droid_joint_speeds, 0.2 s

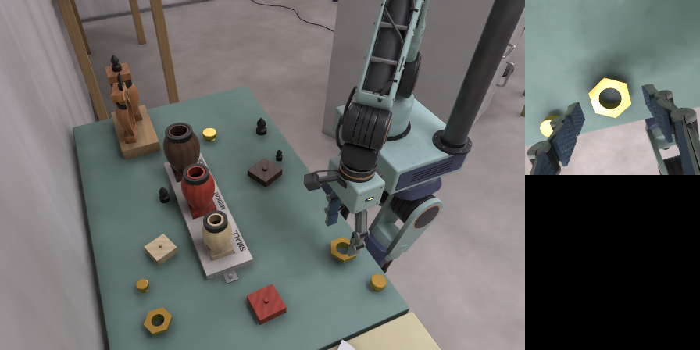R joints -46 11 -2 133 0 37 43, 273 232 982, 0 -1 -100, 2 -100 1, 74. Torso joints 401. Base. Camera 633 652 1673, -28 -65 -70, -92 40 0

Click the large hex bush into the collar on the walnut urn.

[-0.04, 0.09, 0.03, 0.08, 0.00, -0.18, 0.07, 0.46, 0.000, 0.000, 0.000, 0.00]
